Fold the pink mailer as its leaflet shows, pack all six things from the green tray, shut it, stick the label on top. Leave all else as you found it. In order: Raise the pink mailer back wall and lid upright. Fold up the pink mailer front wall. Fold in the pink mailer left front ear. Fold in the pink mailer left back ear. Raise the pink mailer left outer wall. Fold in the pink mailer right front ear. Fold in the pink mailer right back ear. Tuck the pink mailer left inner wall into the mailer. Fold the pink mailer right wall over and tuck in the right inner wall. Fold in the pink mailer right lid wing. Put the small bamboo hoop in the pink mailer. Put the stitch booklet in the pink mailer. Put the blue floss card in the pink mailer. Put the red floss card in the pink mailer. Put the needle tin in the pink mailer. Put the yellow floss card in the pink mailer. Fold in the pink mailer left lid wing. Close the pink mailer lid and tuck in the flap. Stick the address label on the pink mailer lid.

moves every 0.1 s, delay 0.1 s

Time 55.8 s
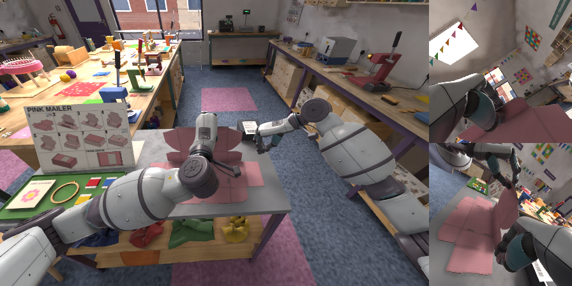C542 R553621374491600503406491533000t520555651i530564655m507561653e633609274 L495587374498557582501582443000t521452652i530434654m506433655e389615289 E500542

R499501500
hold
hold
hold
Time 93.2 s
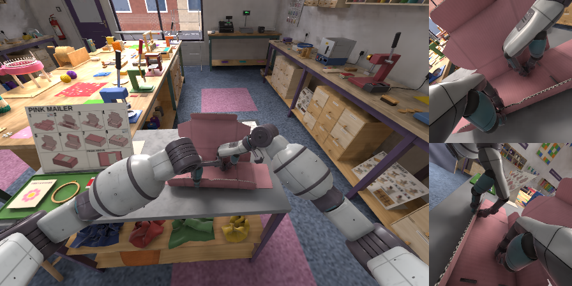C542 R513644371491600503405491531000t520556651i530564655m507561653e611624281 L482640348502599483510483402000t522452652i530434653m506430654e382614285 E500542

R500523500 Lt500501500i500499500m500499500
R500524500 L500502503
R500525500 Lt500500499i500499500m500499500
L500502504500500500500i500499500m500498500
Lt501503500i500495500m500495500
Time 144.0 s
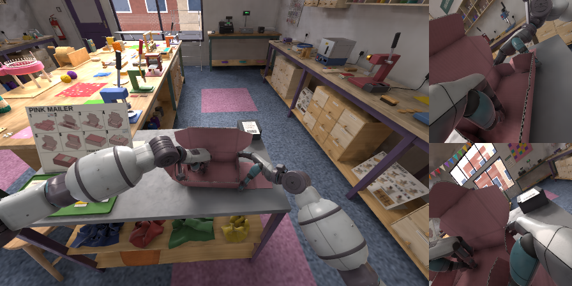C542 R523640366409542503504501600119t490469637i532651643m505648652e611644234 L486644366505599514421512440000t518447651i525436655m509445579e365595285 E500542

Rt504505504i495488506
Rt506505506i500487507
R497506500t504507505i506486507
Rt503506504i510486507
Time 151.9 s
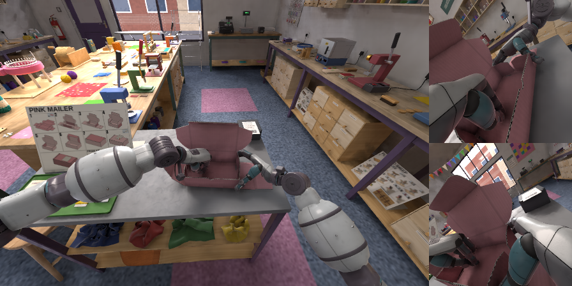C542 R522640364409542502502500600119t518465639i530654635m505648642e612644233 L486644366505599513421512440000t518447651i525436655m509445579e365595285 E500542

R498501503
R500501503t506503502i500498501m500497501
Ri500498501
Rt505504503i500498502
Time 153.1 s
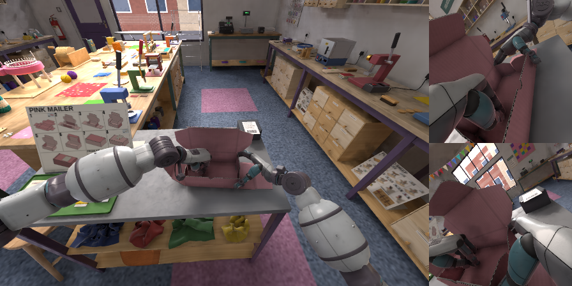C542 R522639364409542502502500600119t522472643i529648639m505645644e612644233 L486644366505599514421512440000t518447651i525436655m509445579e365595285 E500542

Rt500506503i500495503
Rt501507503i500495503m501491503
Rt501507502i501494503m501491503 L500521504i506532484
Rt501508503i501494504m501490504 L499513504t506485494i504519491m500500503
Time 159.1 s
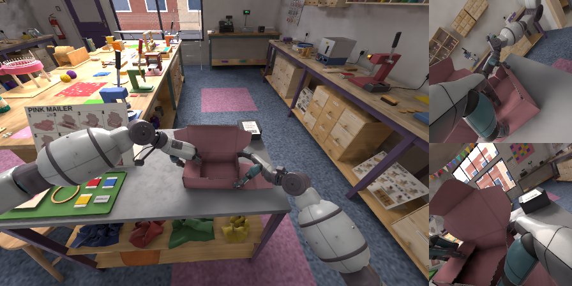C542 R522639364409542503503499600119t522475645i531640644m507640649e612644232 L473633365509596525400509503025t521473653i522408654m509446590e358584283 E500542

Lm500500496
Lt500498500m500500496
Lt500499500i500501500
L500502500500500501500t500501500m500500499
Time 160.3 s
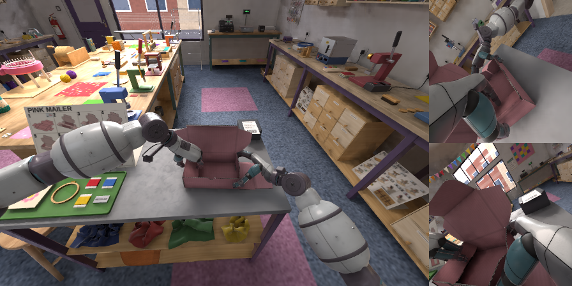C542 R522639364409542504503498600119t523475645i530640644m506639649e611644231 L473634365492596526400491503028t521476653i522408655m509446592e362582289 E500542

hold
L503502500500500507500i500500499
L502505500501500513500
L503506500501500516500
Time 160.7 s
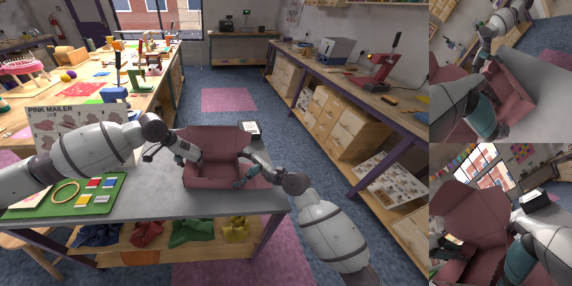C542 R522639364409542504503498600119t522475645i530640644m506639649e612644231 L473635365489596526401488503028t521476653i522408655m509446592e363582290 E500542

L502506500501499514500
L498505500500499504500i500501500
L493504501499500492500
L489504501499500485500
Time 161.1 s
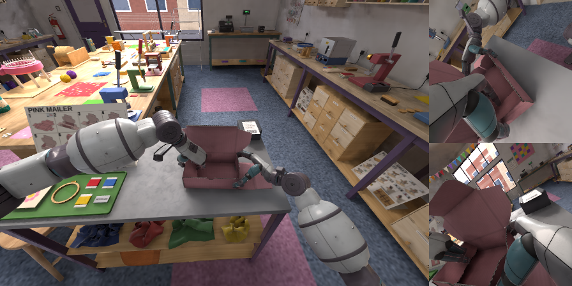C542 R522639364409542504503498600119t522475645i530640644m506639649e611644231 L473636365474593527404473502028t521476653i522408654m509446593e367581296 E500542

L488504501500500483500i500502501
L489504501500500483500
L490503501499500483500i501506500
L490503501499500484500
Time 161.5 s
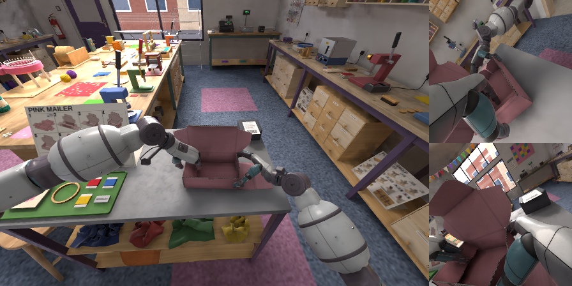C542 R522639364409542504503498600119t522475645i530640644m506640649e612644231 L471637365496596526400495503030t521476653i521404655m509446593e360583286 E500542

L489504502500499485500i501508499e486505478
L491504502500499490500i501508499
Li501508499
L495505502m500503500
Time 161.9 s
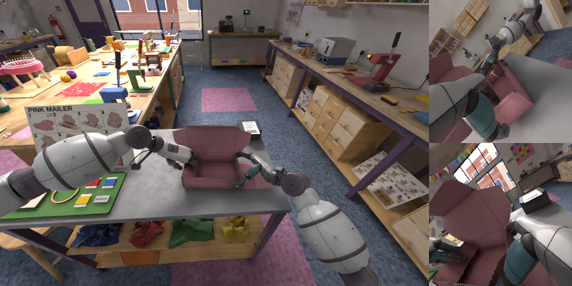C542 R521639364409542504503498600119t523475645i530640644m506639649e611644231 L469637365514596525401514503030t521476653i522406655m509444593e355585279 E500542

L496505502500500499500i501508499
Rt497521506i499480506m500488502 L495505501m500503500
Lm500503500
R499501501500500500500
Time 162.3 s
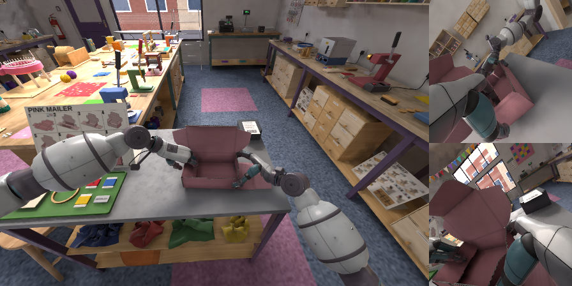C542 R521639364409542504504498600119t523475645i530640645m507639649e611644231 L469637365515595526401515503029t521476653i522408655m509444593e355585278 E500542

Li501507499m500503499
R501500501
Li500506499m500503500
Rt502517506i499483506m500490502
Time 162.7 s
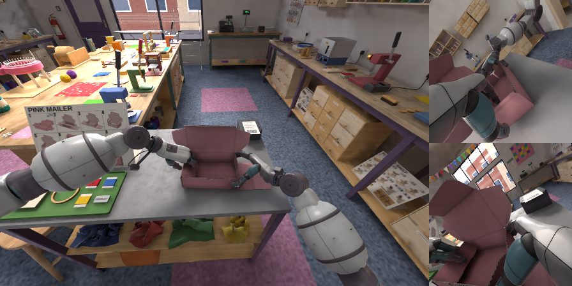C542 R521639364409542504504498600119t523475645i530640645m507639649e610645231 L469637365515595526401515503027t521476653i522410655m508446592e355585278 E500542

Rt499507503i500493503m500496501 L498505501i500505499
Rt499500500i499500500m500501500 L500504501
Rt497500500i499500500 L500503501
Rt500500499i500500499m500501499 Li500503500m500500501
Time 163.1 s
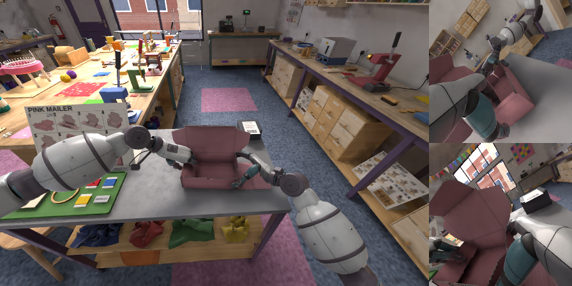C542 R521639364409542504504497600119t524473645i530642644m507641649e611644231 L469637365515596526401515503026t521476653i522411654m509448592e355585278 E500542

Rt502499499i500500499 L499503501i500501500
Rt500498498i500501498m500502497
Rt497492496i500507494m499507493 Li499500500
Rt496489491i500513490m499512489 Li499499500m500499502
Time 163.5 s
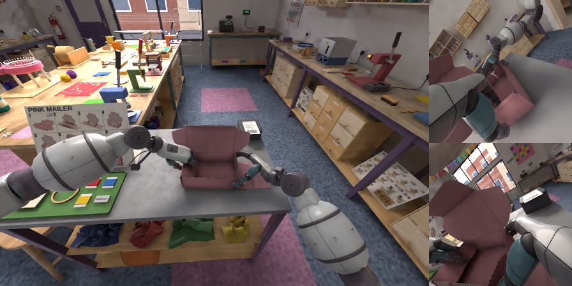C542 R521639364409542504504498600119t525471643i530643642m507643646e611644231 L469637365515595526401515503025t521475653i522412654m509448592e355585278 E500542

Rt497493493i500511493m499509492 Lm500498502
Rt499499497i500506497m500504497 Li499499500
R499500499t500501501i500501501 Lm500499500
R499499498499500500500t500500501i499498502m500500501 Li499499500
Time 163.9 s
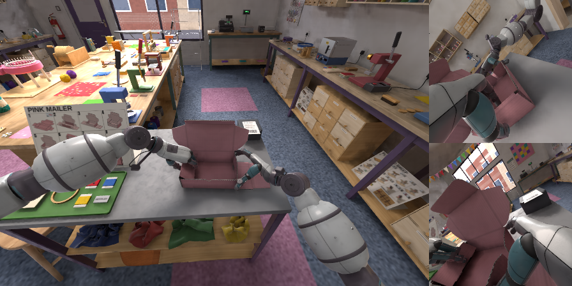C542 R521639364409542504504498600119t521462636i530656634m506653637e611644231 L469637365515595525401515503027t521475653i522410654m509446594e355586278 E500542

R499498497t500500501i499497503
R500499498
Ri500501500
Ri500499501
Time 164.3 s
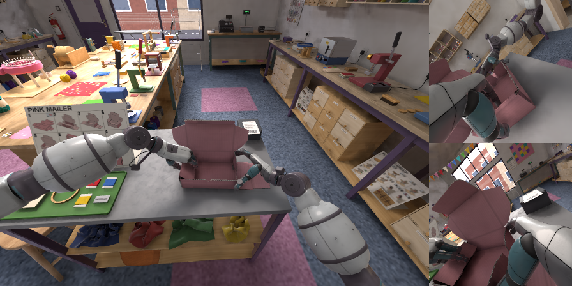C542 R521638363409542504504499600119t521462637i530654636m506653638e611644231 L469637365516595525401515503028t521475653i522409654m509446593e355586278 E500542

hold
Lt500497500i500499500
L498502500t500493500
Ri501499501 L497503500t500491500
L498503500t500489500
Lt500496499i500506500m500500499
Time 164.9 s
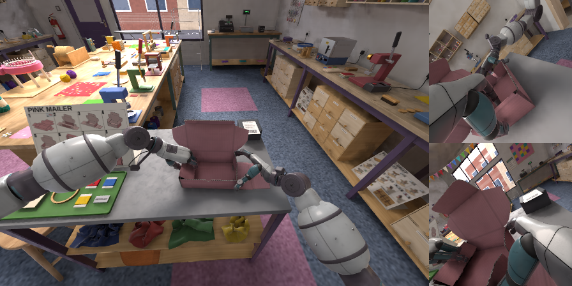C542 R521639363409542504504499600119t521462637i530653637m506653638e611644230 L468638365516595525401515503023t521470653i522407654m509446593e355586277 E500542

Li501507499m500500497
Lt500494498i501510499m500500496
Lt501491498i501509499m500501496
Lt501490498i501508499m500501497
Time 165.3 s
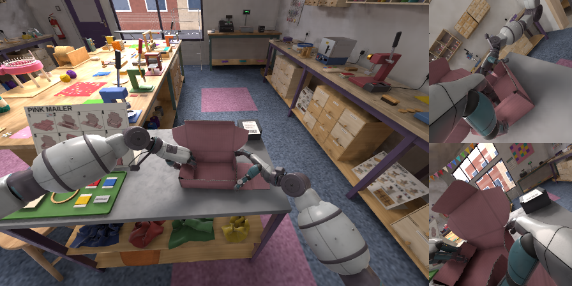C542 R521639363409542504504499600119t521462637i530653638m506653638e611644230 L468638365515595525401515503020t521468653i522411654m509445591e355586277 E500542

Lt501489498i501507499m500501497
Lt501487498i501507499
Lt501486497i501508499m500500498
Lt501485497i501508499m500500498
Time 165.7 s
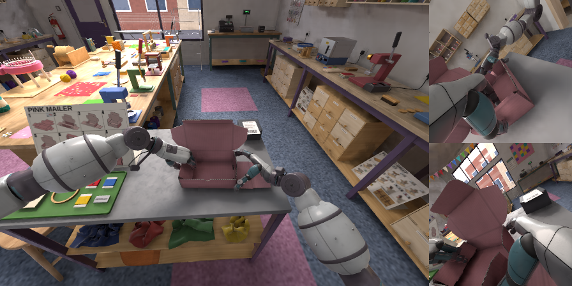C542 R521639363409542504504499600119t521462637i530652638m506653638e611644230 L468638365515596525401515503016t521467653i523415654m509445588e355586277 E500542

Lt501486496i501509498
Lt501485496i501510498m500501498
Lt501484496i501510498
Lt501483496i501510498
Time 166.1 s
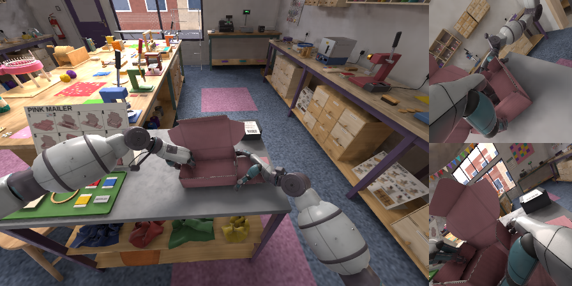C542 R521639363409542504504499600119t521462637i530652638m506653638e611644230 L468638365515596525401515503010t522463653i523420654m509445586e355586277 E500542

Lt501482495i501511497
Lt502481495i502511497m500500499
Lt502480494i502512496m500500498
Li502513496
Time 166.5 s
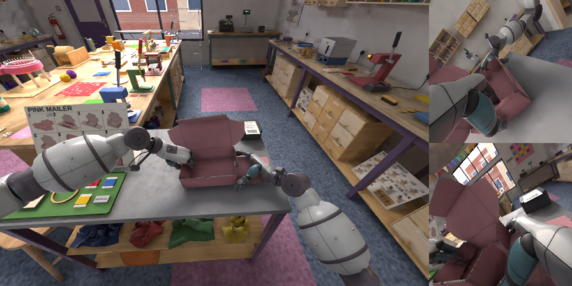C542 R521639363409542504504499600119t521462637i530652638m506653638e611644230 L468638365515596525401515503008t522462653i523421654m509445585e355586277 E500542

Lt502480493
Lt501479493i502514496m500501499
Lt502477492i503516495
Rt501501501 Lt502476492i503517495m500501499
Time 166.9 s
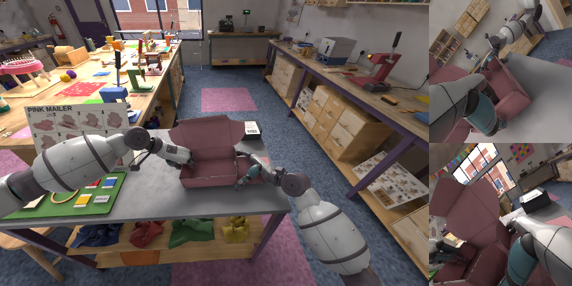C542 R521639363409542504503499600119t521462637i530652638m506653638e611644230 L468638365515596525401515503006t523460653i524422653m509444583e355586277 E500542

Lt502475491i503517494
Lt502475491i503518494m500500499
Lt502475491i503519494
Lt502474491i503520493m500500499
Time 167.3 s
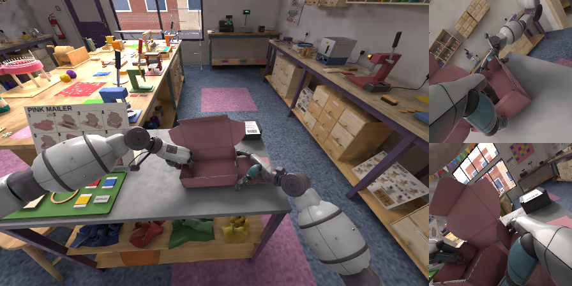C542 R521639363409542504503499600119t521462637i530652638m506653638e612644230 L468638365515596525401515503005t523459652i524422654m509445582e355586277 E500542

hold
Rt501502501 Lt503474490i503522492m500500499
Lt503476491i503521492m500500499
Lt502478492i502519493m500500498
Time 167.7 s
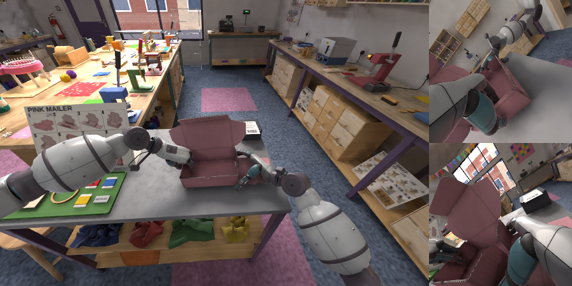C542 R521639363409542503503499600119t521462637i530652638m506653638e612644231 L468638365515596525401515503003t523457652i524423654m509444580e355586277 E500542

Lt502479493i502518494
Lt504473489i504524491
L502500500t504471488i504525490
Rt502502501 Lt505469488i505527490
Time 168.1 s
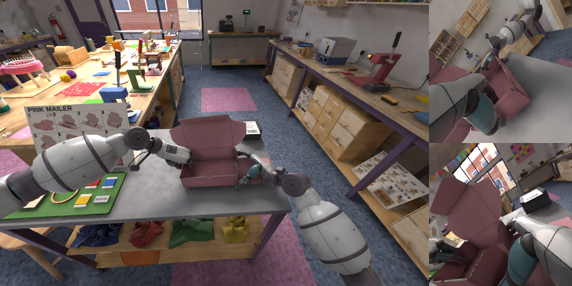C542 R521639363409542503503499600119t521462637i530652638m506653638e612644231 L468638365515595525401515503003t522457652i524423654m509444579e355586277 E500542

hold
L502499499
Rt502503502 L502498499
L502497499
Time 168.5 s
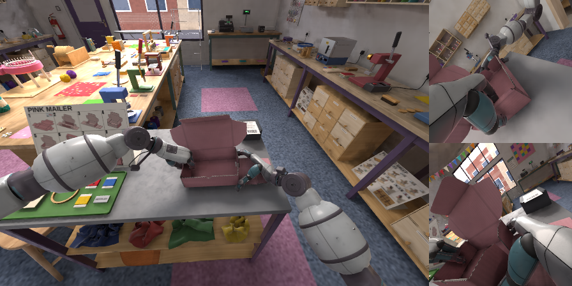C542 R522639363409542503503499600119t521462636i530652638m506653638e612644231 L468638366515596526401515503001t523455652i525423654m509444579e355586277 E500542

hold
Rt503504502 L502498499
hold
hold
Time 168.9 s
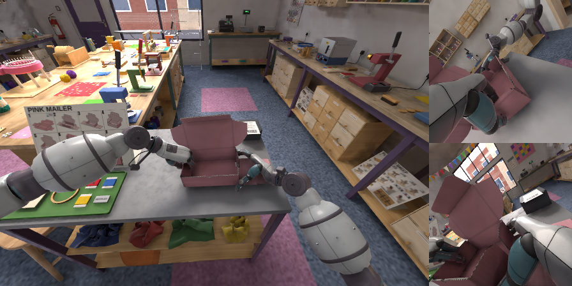C542 R522639363409542503502499600119t521462636i530652638m506653638e612644231 L468637366515596526401515502001t523455652i525424654m509444579e355585278 E500542

Rt503504503
Ri499500500
R500500500 L503499498500500502500
R505500500 L504499498500501508500
R509500500 L506498499500501513500
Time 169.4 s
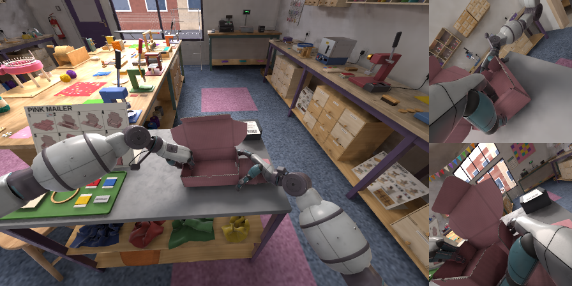C542 R522638363409542503502499600119t522463637i530653638m506653638e613643231 L469637365513596525401513502000t523455652i525424654m509444578e355585278 E500542

R510500500 L506498500501500515500t505473488i503527488
R507499500 L505499500501500516500
Rt499499500 L503499500501500516500
Rt498498499i501500500 L502500500500500513500
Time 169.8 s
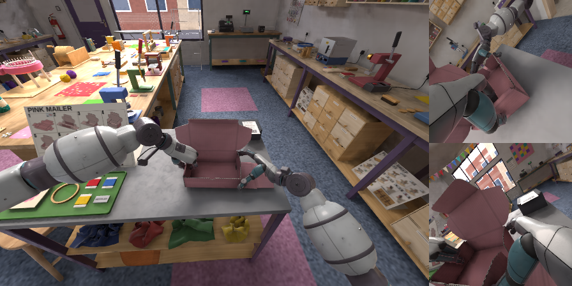C542 R525638363409542504503499600119t524466639i529653638m506653638e614643230 L470637365493596526400492503000t523452651i524425653m509444578e359583285 E500542

Rt498497498 L501504500500500507500
L500508500500500503500t504478491i504523491
L500509500t504485494i503517494
L500507500t503488496i502514496
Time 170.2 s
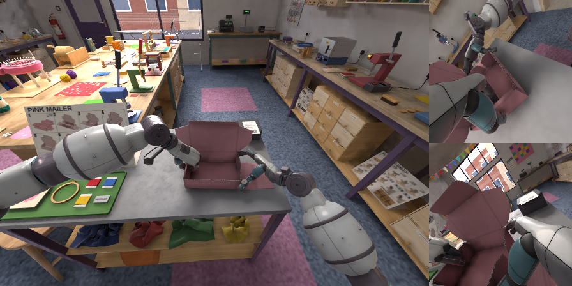C542 R525638363409542504504499600119t522463637i530653638m506653638e614643229 L469639365484595526402482503000t524451651i524425653m509444578e363582290 E500542

L500505500t502492497i501509497m500500499
L500505500t503488496i502512496
Lt503484494i502515495m500499500
Lt504480493i503517494m500500501
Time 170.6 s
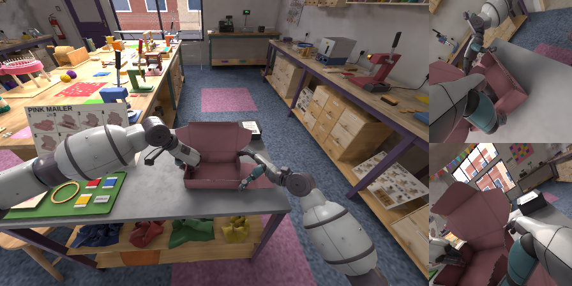C542 R525638363409542504504499600119t522463637i530653638m506653638e614643230 L470640366484595527402483503000t524453651i524426653m509444578e363582290 E500542

Lt504479492i503519493
Lt504476490i504521491
L500505500t504475489i504523491
L500507500t504474489i504524491
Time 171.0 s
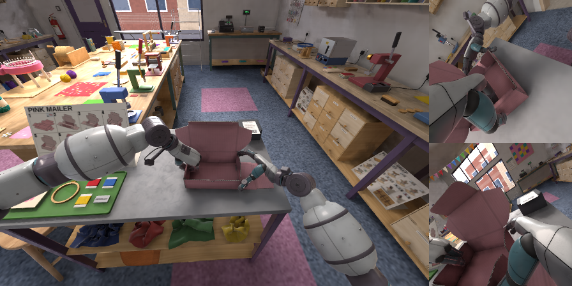C542 R525638363409542504504499600119t522463637i530653638m506653638e614643230 L470640366484595527402482503000t524452651i524427653m509444578e363582290 E500542

L500510500
L500513500
L499515500t501473489i504523490
Ri500499500 L499518500
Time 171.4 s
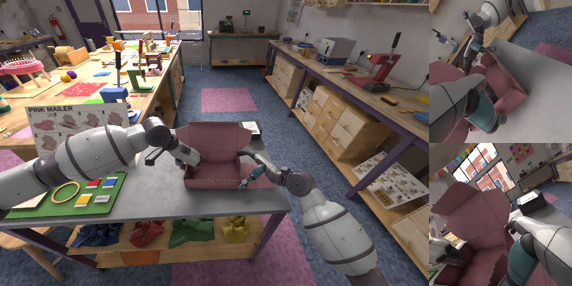C542 R525638363409542504504499600119t522463637i530653637m506653638e614643230 L470640366484595527402483503000t524453651i524429653m509444577e363583290 E500542

L499520500
L499521500
Ri499498501 L498521500
L498521500
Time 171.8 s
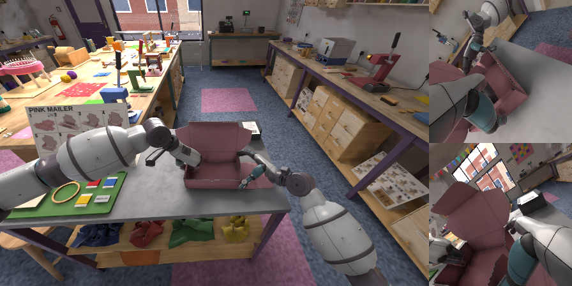C542 R525638363409542504504499600119t522463637i530653637m506653638e614643231 L470641366484595527402483502000t523454652i525431652m509444575e363583291 E500542

hold
hold
L497522500
L497524500
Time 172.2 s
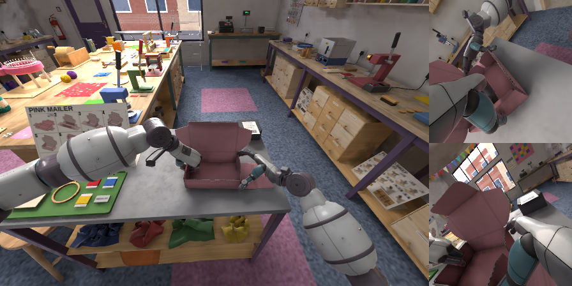C542 R525638363409542504503498600119t521462637i530653637m506653638e614643231 L470641366484595527402483502000t523454652i525431652m509444575e363584291 E500542

L497525500
Ri500498501 L497525500
Ri500498501 L497525499
Ri500498501 L497526499
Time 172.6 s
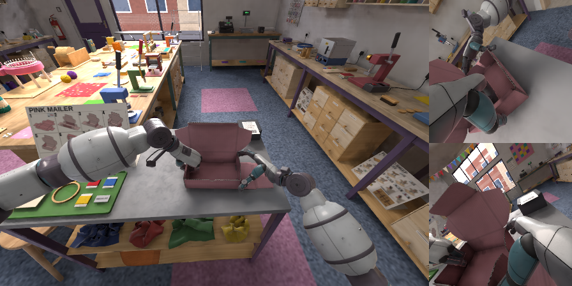C542 R525638363409542504503498600119t521462637i530652637m506653638e614643231 L470641367484595527402482502000t523455652i525432651m508444574e363584291 E500542

hold
Ri500498501 L497526499
hold
L496526499
hold
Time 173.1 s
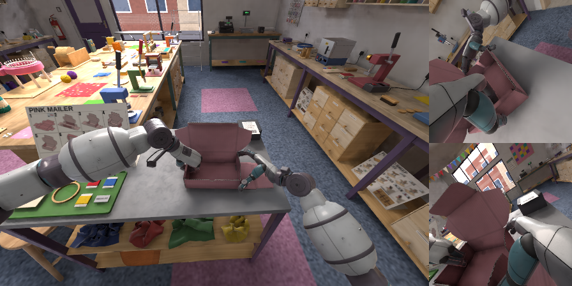C542 R525638363409542504504498600119t522463637i530652638m506653638e614643231 L470642367483595527402482502000t523456653i525432651m508444574e364584291 E500542

Ri501499501
hold
R507499502t500497497i500504498m500504497 L496523499t501484494i502510496m500500503
R519494502t500496496i500506495m500505496 L496517499t500501500i500501500m500500501
R528491503501498499500t500497496 L497510500i500499500
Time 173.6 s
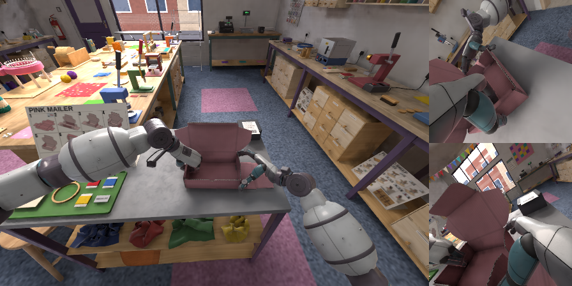C542 R526638363409542504504498600119t522462636i530653637m506654638e615642230 L470642366483595527402482502000t522456653i525432651m508444574e364584291 E500542

R528491503503495497500t500498497 L498499501t501499500
R524493502505491494500 L498489501t501499499i500499500
R519496501506487492500 L501480499t500499499i499498500m500501501
R516497501507485491500 L503476499t500501499i499495501m500501502
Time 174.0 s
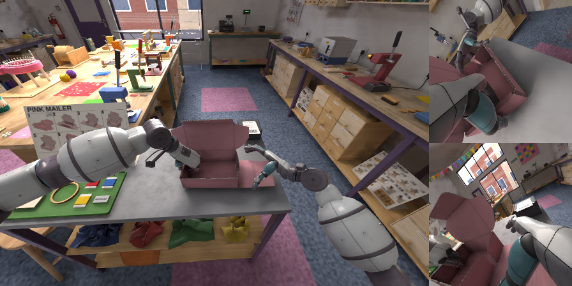C542 R537634363411546500497495600119t521458632i530658633m506658634e624636230 L470641365483595526402482503003t523460653i525431651m508444575e363583289 E500542

R516499502508485490500 L504476500i499496501m500501502
R516500502508485490500 L503477500i500499500
R515500502508485490500 L503477500t499501500i500499501m500501503
R516499502508485490500 L504482500499496498500t499503500i500498501m500502504
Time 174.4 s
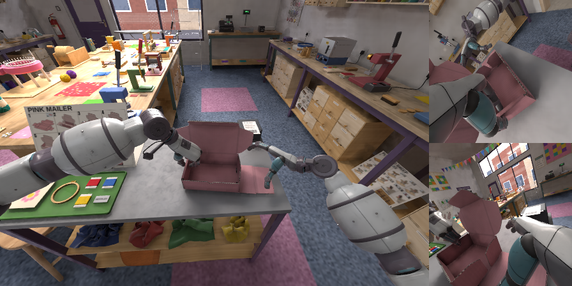C542 R544633363420559488475485596119t521458632i530658633m506658634e629630239 L471631365483595527402482503005t523462653i524427652m508445577e363580291 E500542

R516498501508485490500 L507490500498490495500i499497501m500501508e498498499
R515499501507485490500 L508498499498486493500i499496501m500500506
R515499502507485490500 L508500499498484492500i499496502m500497507
R515499501508485490500 L509500498498484491500i499496501m500499507
